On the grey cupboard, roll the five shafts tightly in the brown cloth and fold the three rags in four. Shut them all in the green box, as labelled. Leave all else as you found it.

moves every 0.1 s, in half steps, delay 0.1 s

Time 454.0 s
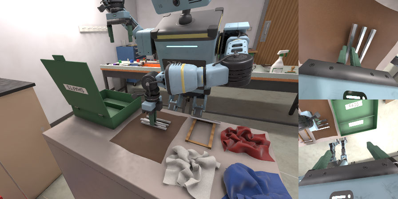C526 R462507441500600500411500546110e441456515 L500598385500600500547500588013e574531368

L500504500
L500504500
L500504500
L502504501
hold
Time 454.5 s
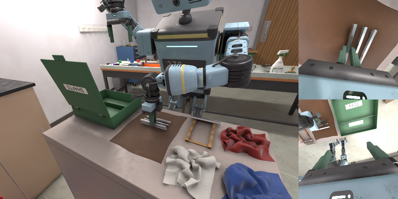C526 R462507441500600500411500546110e441456515 L500600385500600500547500588013e574531368

hold
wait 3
L500500500500500500510
L500500500500500500506
hold
hold
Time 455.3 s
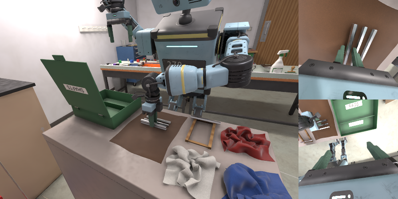C526 R462507441500600500411500546110e441456515 L500600386500600500547500588023e574532368

L501494498
L502482497
L504472498
L504470498
L527472503500500500507
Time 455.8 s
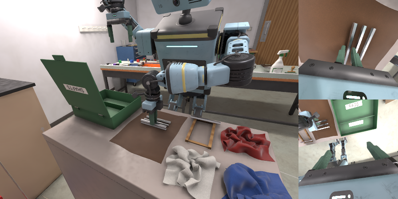C526 R462507441500600500411500546110e441456515 L501596385500600500547500588019e575529367

L566478511
L595486515
L605494517e585490473
L604498518
L603500517
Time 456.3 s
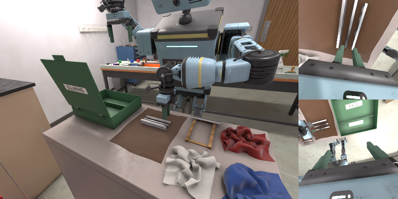C526 R463507441500600500411500546110e441456515 L522591389499600500547501588026e595527360

L603502517
L603502517
L604502516
L603500517e593492507
L586502509e581490511
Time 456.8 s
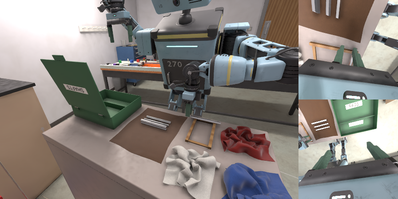C526 R462507441500600500411500546110e441456515 L547591393499600500547501588026e616527359

L557508496
L535514486
L530514483
L523514486
L511516493
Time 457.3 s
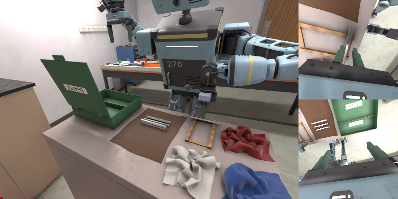C526 R462507441500600500411500546110e441456515 L564594391500600500547500588026e634526363

L504518498
L501518498
L501518498
L503516499
L503512499
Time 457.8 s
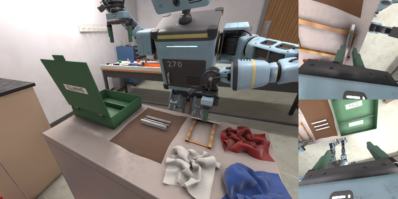C526 R462507441500600500411500546110e441456515 L565598391500600500547500588026e635528363

L500506500
hold
hold
L501500498500500500493
hold
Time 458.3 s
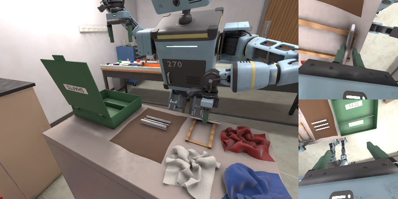C526 R462507441500600500411500546110e441456515 L565600391500600500547500588026e635529363

L500500500500500500496
hold
L500500500500500500493
hold
L500500500500500500495
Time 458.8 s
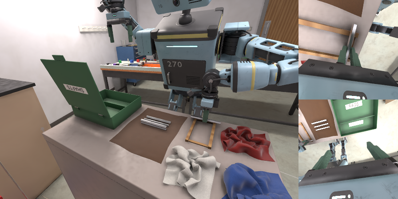C526 R462507441500600500411500546110e441456515 L565600391500600500547500588014e635529363

hold
L500500500500500500495
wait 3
L499490502
L497480501
L496476502
L492476502
L464470501
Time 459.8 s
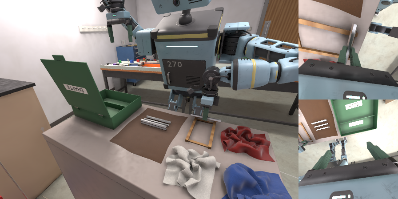C526 R462507441500600500411500546110e441456515 L564596391500600500547500588013e634527363

L432468500e423484480
L410478500e404488480
L402490497e401498488
L402498497e403504496
L404500499e405504501
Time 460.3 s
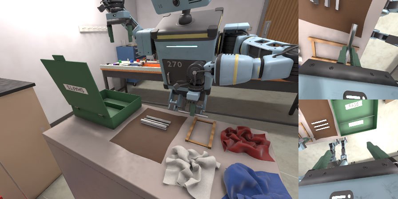C526 R462507441500600500411500546110e441456515 L543591391500600500547500588013e610526359

L403498496
L402498497
L402498497
L407500498
L430504503
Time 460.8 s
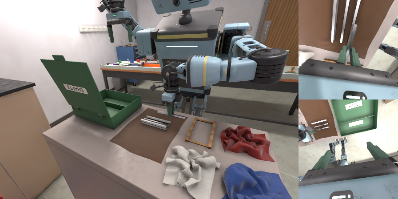C526 R462507441500600500411500546110e442456515 L516591390500600500547500588013e585527363

L452510508
L464512508
L469514509
L480518506e479504511
L492520502
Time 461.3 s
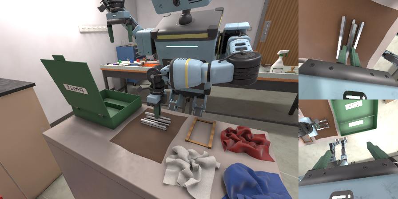C526 R462507441500600500411500546110e442456515 L504594392500600500547500588013e576529367

L497520501
L497522501
L497516501
L500508500
L502506501
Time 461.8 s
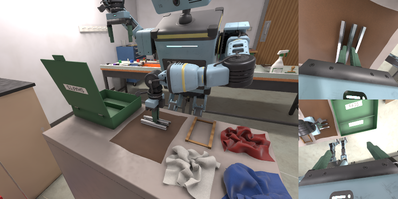C526 R462507441500600500411500546110e441456515 L503599392500600500547500588013e575532368

L500506500
hold
L500500500
hold
hold
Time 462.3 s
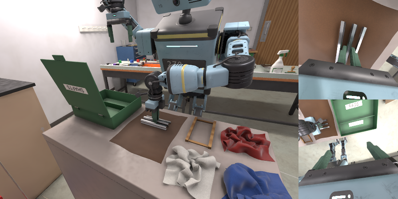C526 R462507441500600500411500546110e441456515 L503600392500600500547500588013e575532368

L500500500500500500505
hold
L500500500500500500510
L500500500500500500506
L500498500
L500492500
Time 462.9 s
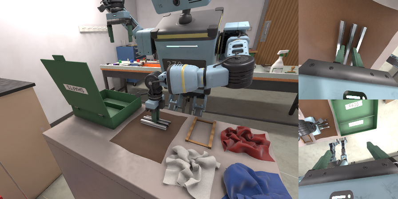C526 R462507441500600500411500546110e441456515 L503600392500600500547500588019e575532368

L501484498
L503480499
L502480501500500500516
L500486500
hold
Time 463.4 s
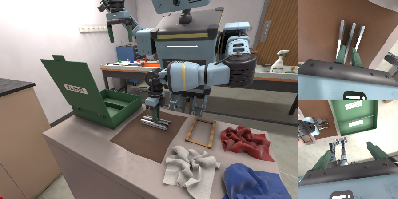C526 R462507441500600500411500546110e441456515 L504596392500600500547500588028e575530367

hold
L500500500500500500516
L500498500
hold
hold
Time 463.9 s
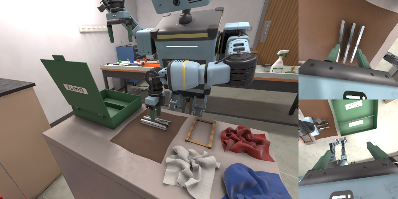C526 R462507441500600500411500546110e441456515 L504595392500600500547500588051e576530367

L500500500500500500516
hold
hold
L500498500
L500498500500500500517
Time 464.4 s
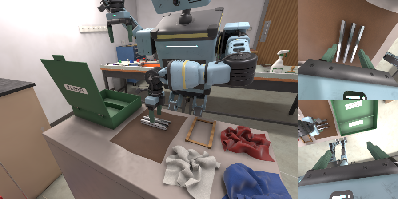C526 R462507441500600500411500546110e441456515 L504595392500600500547500588067e575530367

hold
hold
hold
hold
L500506500
L500514500
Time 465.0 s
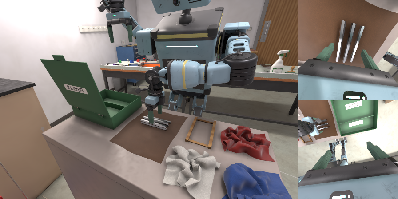C526 R462507441500600500411500546110e441456515 L504595392500600500547500588084e576530367

L500518500
L500518500
L500518500
L500518500
L500518500
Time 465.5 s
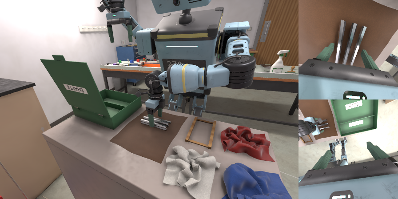C526 R462507441500600500411500546110e441456515 L504600392500600500547500588084e575532367

L500516500
L500510500
hold
hold
L500500500500500500495
hold
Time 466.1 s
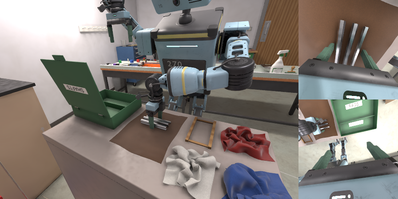C526 R462507441500600500411500546110e441456515 L504603392500600500547500588084e575534368

L500500500500500500495
hold
L500500500500500500495
hold
L500500500500500500495
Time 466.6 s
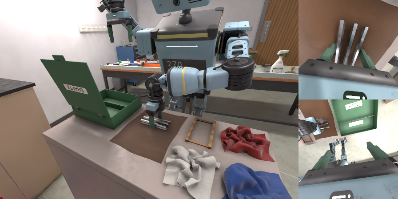C526 R462507441500600500411500546110e441456515 L504603392500600500547500588074e575534368

hold
L500500500500500500495
hold
L500500500500500500496
hold
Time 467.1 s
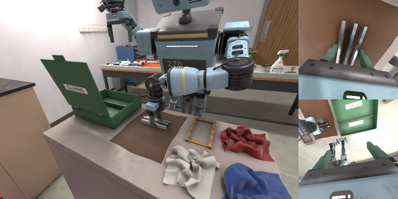C526 R462507441500600500411500546110e441456515 L504603392500600500547500588060e575534368

L500500500500500500497
hold
L499500502500500500497
hold
L500500500500500500496
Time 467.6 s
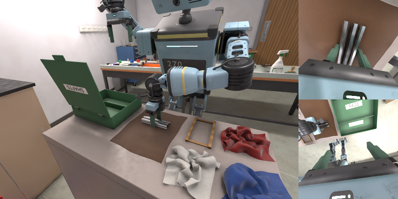C526 R462507441500600500411500546110e441456515 L503603392500600500547500588055e575534368

hold
L500500500500500500497
hold
L500500500500500500496
hold
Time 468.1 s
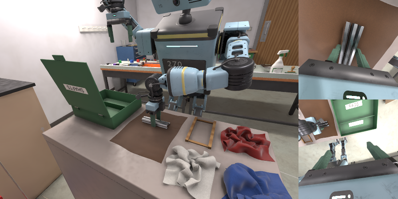C526 R462507441500600500411500546110e441456515 L503603392500600500547500588044e575534368

L500500500500500500497
hold
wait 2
L500500500500500500504
hold
hold
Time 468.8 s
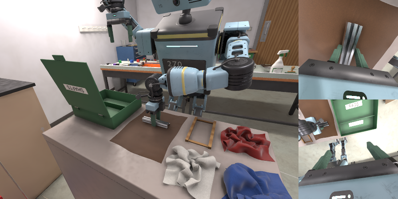C526 R462507441500600500411500546110e441456515 L503603392500600500547500588046e575534368

hold
L500500500500500500505
hold
L500490500e499488497
L503474499e502480494
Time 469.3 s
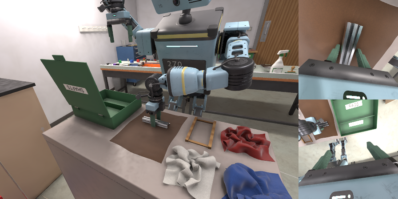C526 R462507441500600500411500546110e441456515 L503603392500600500547500588051e575534368

L504462498e504478493
L504460498e504476493
L516464505e510482492
L537474516e527488487
L550484522500500500496
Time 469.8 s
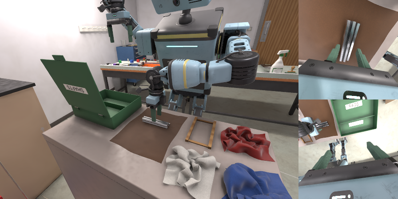C526 R462507441500600500411500546110e441456515 L506593393500600500547500588051e579528365

L553494521
L551502520501500498495
L551506520
L551506520500500500497
L548504521
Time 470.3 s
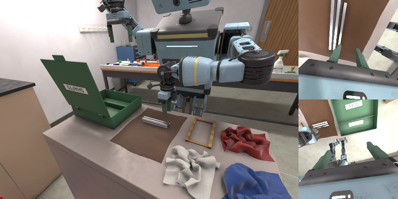C526 R462507441500600500411500546110e441456515 L521592399500600500547500588041e589528362

L540508518
L526516514501500498500
L515520510
L512520507
L508516505
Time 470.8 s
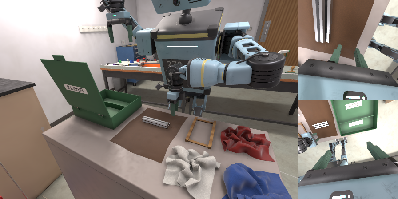C526 R462507441500600500411500546110e441456515 L529596403500600500547500588041e593531361

hold
hold
L500500500
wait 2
R497500501
R491502504498502499500
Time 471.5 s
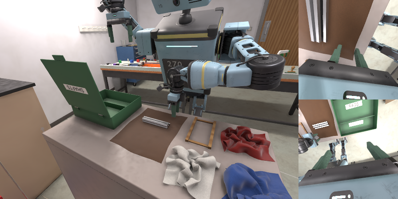C526 R462507441500600500411500546110e441456515 L530597403500600500547500588041e593532362

R484502507
R479502511497504498500e494512520
R474504512495504497500e495514527
R470508514495504497500e491520530
R466510516495506497500e489526533
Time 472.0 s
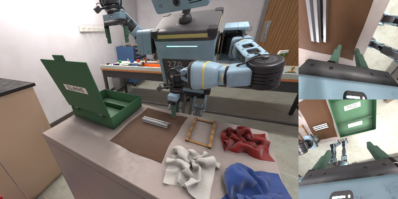C526 R456508444502600497413504549110e439460521 L530597403500600500547500588041e593532362

R462514519493506496500e486530536 Le498492499
R461518520492504495500e484536540
R460522522492504495500e484542540
R460528522493504493500e483548539
R464532520492502490500e479554537
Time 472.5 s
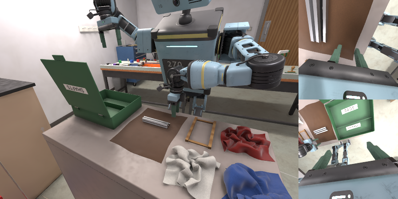C526 R445513450508599489416513553110e435471532 L530597403500600500547500588041e593531361

R468538517492500490500e479558534
R472546515492498490500e479564529
R479552511491496487500e478570524
R485556505491492487500e476574516
R492558497492490490500e475576506
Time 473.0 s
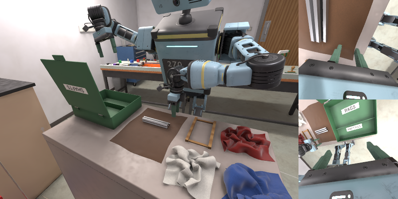C526 R439525453518596481417525549110e430486538 L530597403500600500547500588041e593531361

R502562489492486490500e476578497
R513564480491482487500e475580487
R523562474492478490500e474580477
R532560468491476492500e473574464
R542558460491472492500e474570455
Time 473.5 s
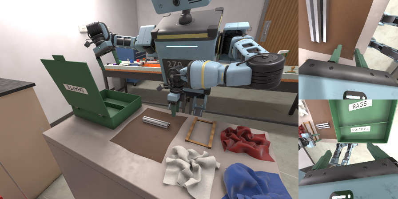C526 R443543447533592478413538530110e422511534 L529597403500600500547500588041e593531361

R551552457492468495500e478564446
R558546454492466497500e480558438
R564544455493464500500e483550430
R568540456492462502500e487540423
R572534458492460505500e489534420
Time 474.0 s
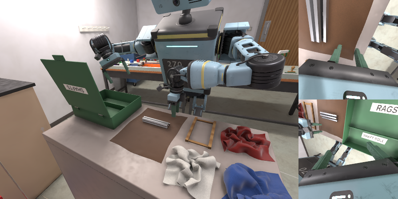C526 R459557435541590484409541496110e416527515 L530597403500600500547500588041e593531361

R572528460493458507500e492520415
R571526467492458509500e497510415
R570524471493460512500e499504419
R564524477494460513500e503494417
R559520481493460515500e505484421
